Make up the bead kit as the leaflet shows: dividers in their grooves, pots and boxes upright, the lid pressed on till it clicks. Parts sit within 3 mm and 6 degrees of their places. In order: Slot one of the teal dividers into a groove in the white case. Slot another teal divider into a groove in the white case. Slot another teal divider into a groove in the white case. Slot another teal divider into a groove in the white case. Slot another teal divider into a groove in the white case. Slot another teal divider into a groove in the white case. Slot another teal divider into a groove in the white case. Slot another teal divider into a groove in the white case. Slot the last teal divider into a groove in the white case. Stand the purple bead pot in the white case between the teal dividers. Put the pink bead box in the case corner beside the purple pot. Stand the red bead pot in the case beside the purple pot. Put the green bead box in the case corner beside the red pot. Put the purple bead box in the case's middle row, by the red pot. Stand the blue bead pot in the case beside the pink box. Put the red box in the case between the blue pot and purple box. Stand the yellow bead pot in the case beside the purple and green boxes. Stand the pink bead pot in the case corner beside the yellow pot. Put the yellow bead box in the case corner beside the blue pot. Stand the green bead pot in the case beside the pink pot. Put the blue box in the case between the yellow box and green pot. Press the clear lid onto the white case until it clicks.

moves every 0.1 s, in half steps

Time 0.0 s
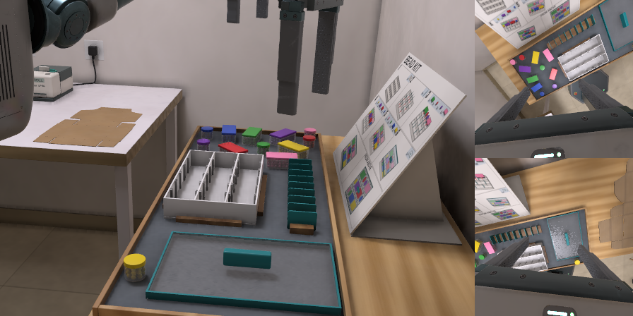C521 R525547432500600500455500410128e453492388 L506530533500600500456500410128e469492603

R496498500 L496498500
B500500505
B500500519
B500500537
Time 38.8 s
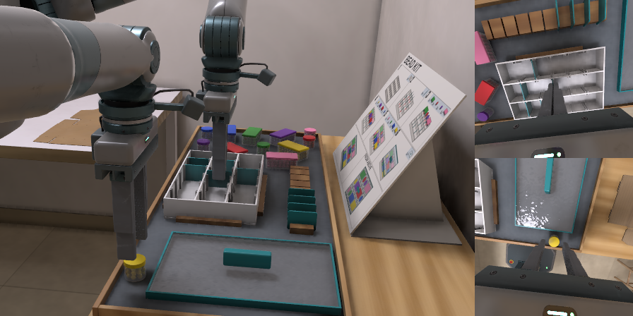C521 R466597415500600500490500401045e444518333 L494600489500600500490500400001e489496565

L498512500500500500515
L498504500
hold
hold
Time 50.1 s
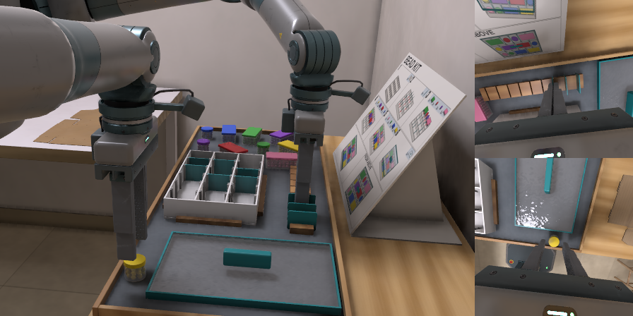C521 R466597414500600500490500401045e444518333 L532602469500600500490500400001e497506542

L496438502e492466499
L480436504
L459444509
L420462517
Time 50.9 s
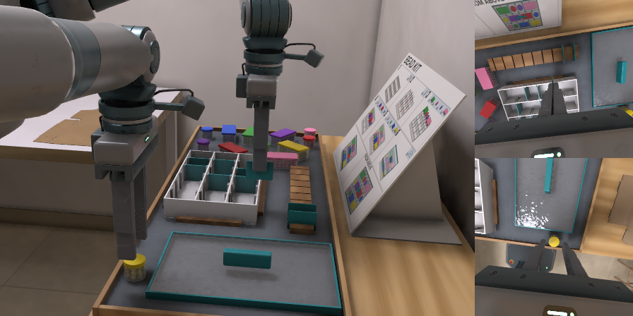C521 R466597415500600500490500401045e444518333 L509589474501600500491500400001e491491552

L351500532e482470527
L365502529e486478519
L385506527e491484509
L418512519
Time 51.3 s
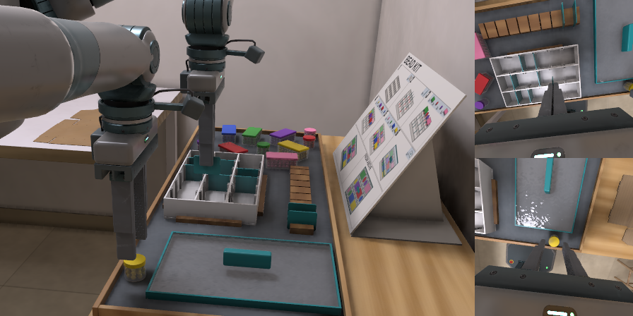C521 R466597415500600500490500401045e444518333 L486589479501600500490500400001e488486556

L447514512
L473512506
hold
hold
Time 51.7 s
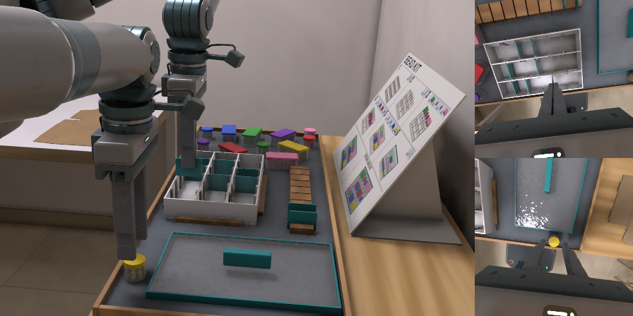C521 R466597414500600500490500401045e444518333 L480591480500600500491500400001e488486556

hold
hold
L498502500
L498506500
L498512500
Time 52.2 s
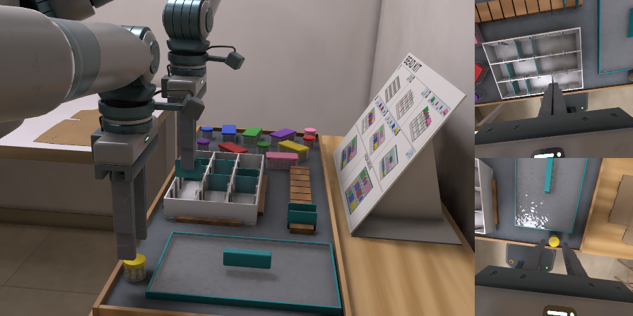C521 R466597415500600500490500401045e444518333 L479592480500600500491500400001e489487555

L500516502
L500520502
L498526502
L498530502
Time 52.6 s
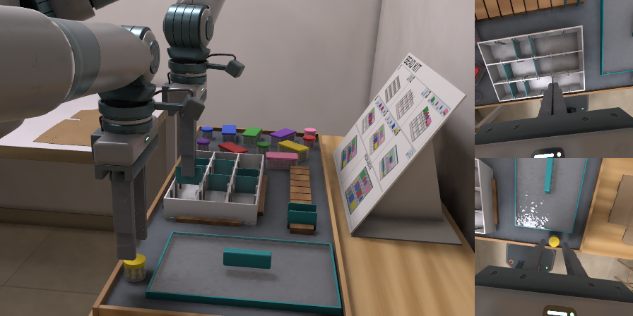C521 R466597415500600500490500401045e444518333 L480596480500600500491500400001e490489555

L498534502
L498530502
L498526500
L498518500e505510490
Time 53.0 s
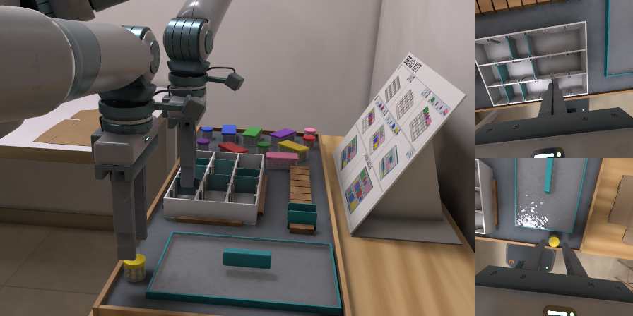C521 R466597415500600500490500401045e444518333 L480601480500600500491500400001e491493554

L498512500500500500515
hold
hold
hold
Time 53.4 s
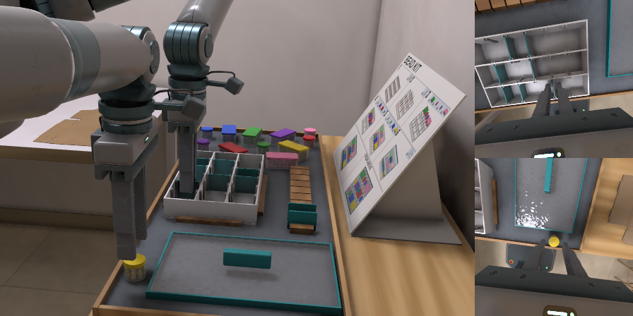C521 R466597414500600500490500401045e444518333 L479603480500600500491500400016e492493553

L500496502
L500482502
L500466502
L510456497
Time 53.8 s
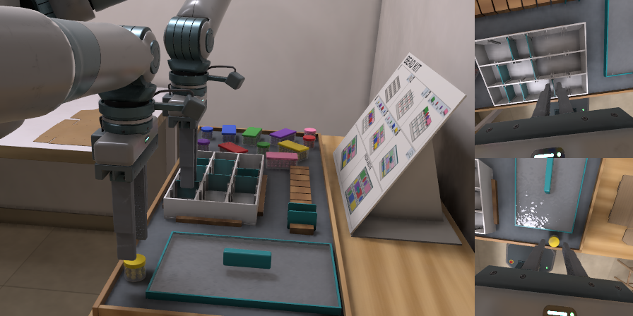C521 R466597414500600500490500401045e444518333 L480599480500600500490500400016e491492553

L525456492
L560464479
L595474466e506504480
L624486454e515520465
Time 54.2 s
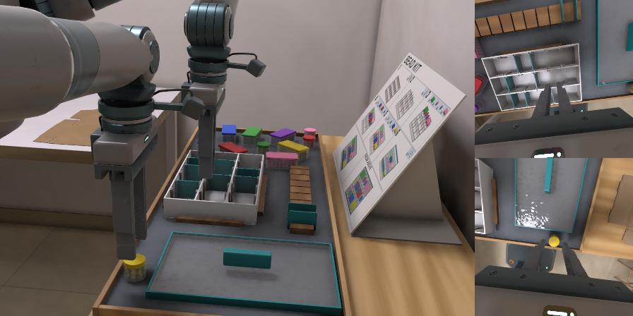C521 R466597415500600500490500401045e444518333 L491594476500600500490500400016e490490554

L641494448e520530452
L649498446e523540444
L649498448e523544436
L636500453e522546434
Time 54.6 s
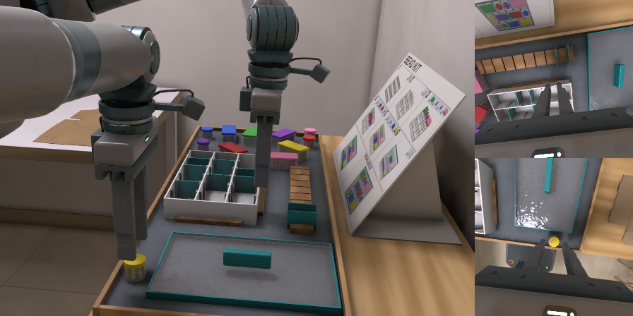C521 R466597414500600500490500401045e444518333 L516593467499600500491500400016e494495545

L618502460e517542435
L583508471
L552510480
L525508490
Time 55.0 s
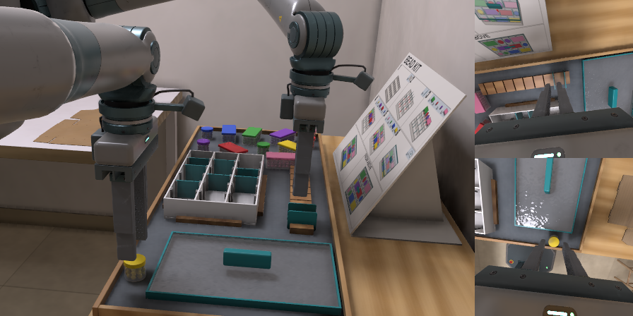C521 R466597414500600500490500401045e444518333 L530594462499600500491500400016e496501536

hold
hold
hold
hold
L498508502
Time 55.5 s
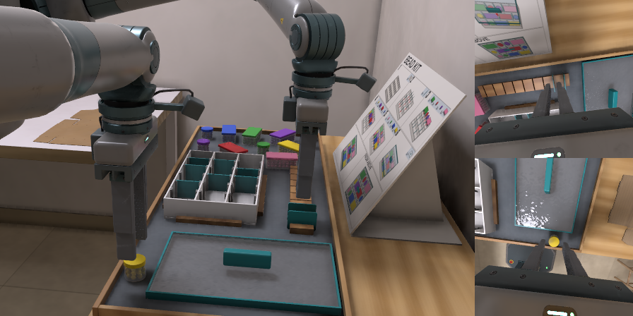C521 R466597414500600500490500401045e444518333 L531595461500600500490500400016e496502535

L498520502
L498532502
L498536502
L498532502
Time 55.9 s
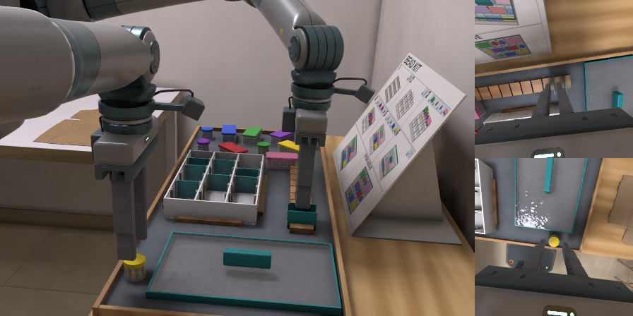C521 R466597414500600500490500401045e444518333 L531600461500600500490500400016e497505535

L498526502
hold
L500506502500500498484
hold
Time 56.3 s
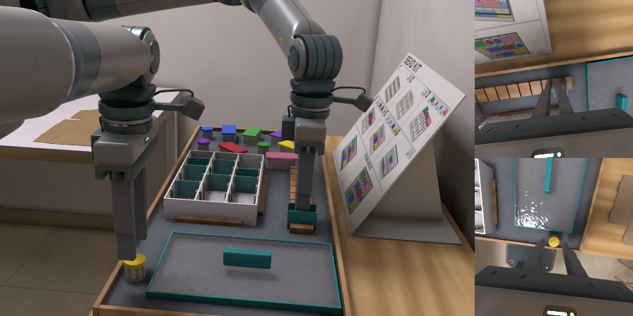C521 R466597414500600500490500401045e444518333 L531603461500600500491500400016e497507534

hold
hold
hold
hold
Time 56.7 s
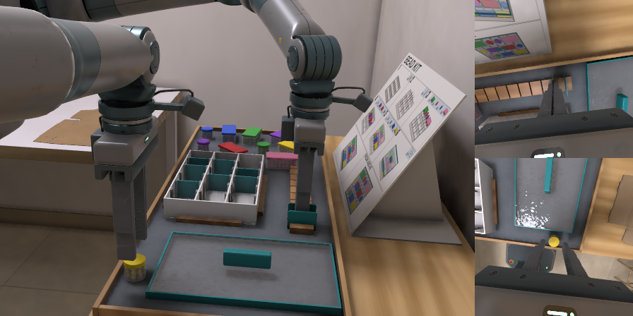C521 R466597414500600500490500401045e444518333 L531603461500600500490500400001e497507534

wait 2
L498496502
L498486502
L498472502
L498450502
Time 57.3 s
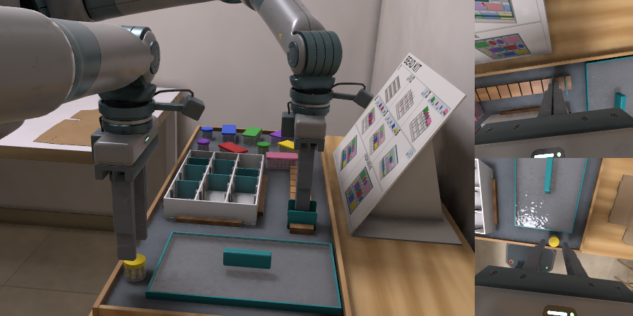C521 R466597414500600500490500401045e444518333 L531601461501600500490500400001e497506534

L494434503
L477432514
L455442528e487456537
L424464550e483454561
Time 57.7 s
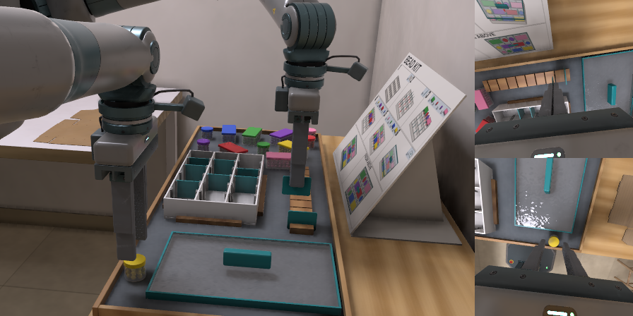C521 R466597414500600501490501401045e444518333 L527590464501600500490500400001e495499538

L400478566e480458577
L392494571e479468581
L400502566e480478571
L428510546
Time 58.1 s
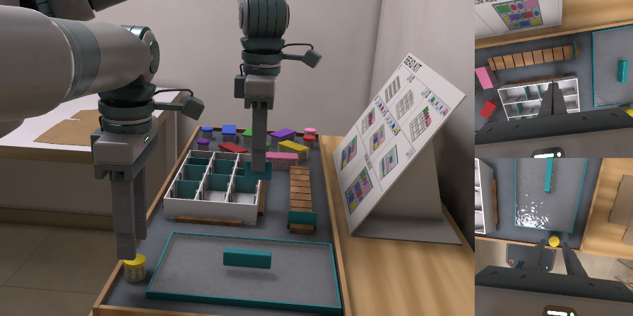C521 R466597415500600500490500401045e444518333 L510589475501600500490500400001e492492551

L453514530
L477512514
hold
L496500502500500502500
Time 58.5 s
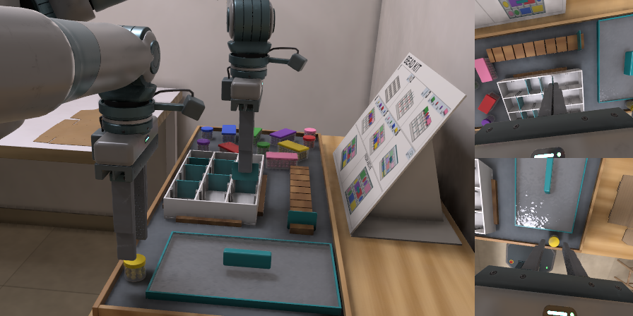C521 R466597414500600500490500401045e444518333 L506591477501600500490500400001e491492555

hold
hold
L498502502
L498506502
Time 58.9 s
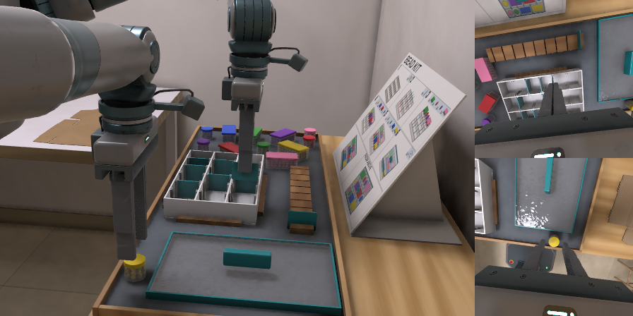C521 R466597415500600500490500401045e444518333 L506591477500600500490500400001e491492555

L498512502
L498516500
L498522500
L498526502
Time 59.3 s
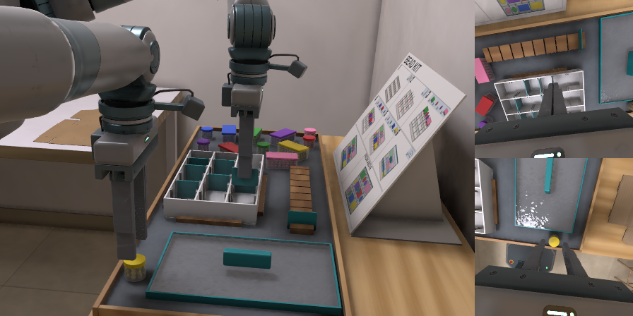C521 R466597415500600500490500401045e444518333 L506595477500600500490500400001e491494555

L498532502
L498534502
L498530502
L500524502
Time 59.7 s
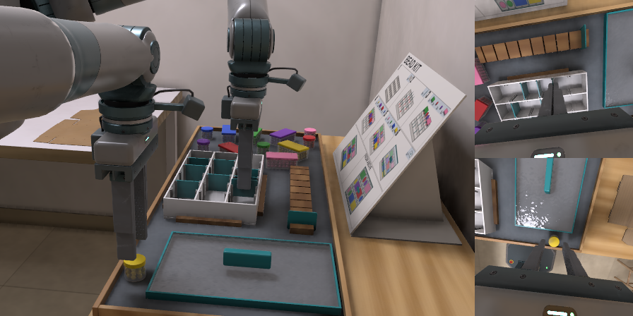C521 R466597415500600500490500401045e444518333 L506600477500600500490500400001e493497554

L500518502
L498512500500500500515
L498506500
hold
hold
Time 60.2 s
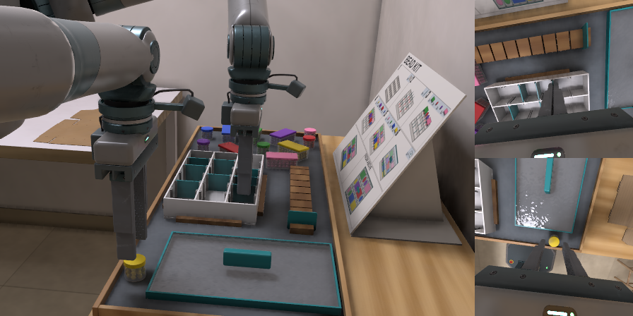C521 R466597415500600500490500401045e444518333 L506602477500600500490500400001e493499553

hold
hold
hold
hold
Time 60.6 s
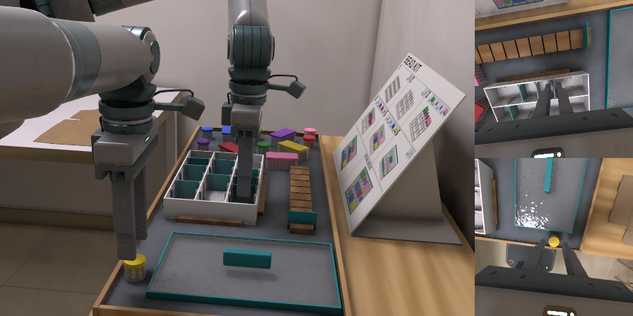C521 R466597414500600500490500401045e444518333 L506603477500600500490500400016e493499553

L498494502
L498482502e498490498
L500470500e494480499
L504458496
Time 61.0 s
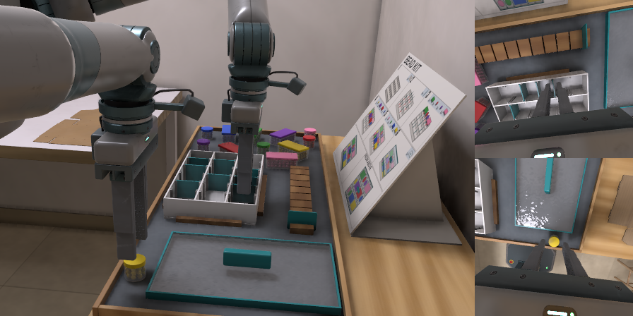C521 R466597415500600500490500401045e444518333 L506600477500600500490500400016e493497554

L513456487
L535462465
L557472443
L579486420
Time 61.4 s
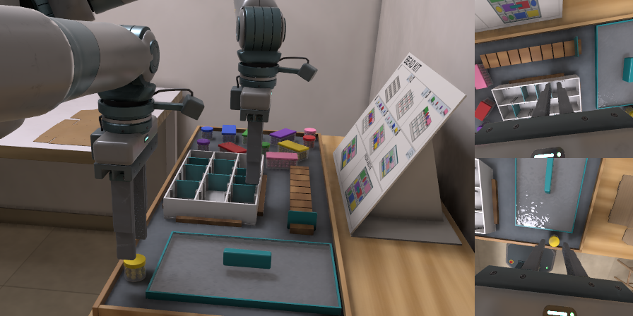C521 R466597415500600500490500401045e444518333 L510595474500600500490500400016e493495549

L592492407e521532397
L588498411e517534397
L575500424e512532409
L551506448
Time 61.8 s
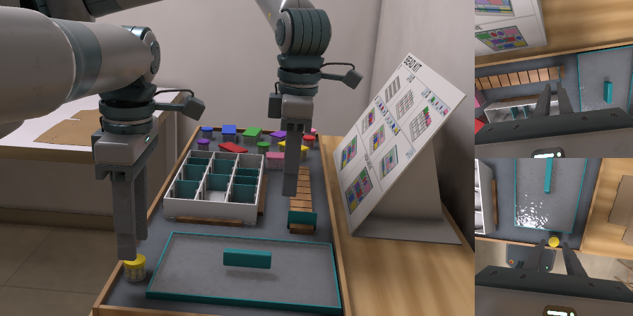C521 R466597414500600500490500401045e444518333 L526593457499600501490500400016e496500533

L531510470
L515508487
L506504499
hold
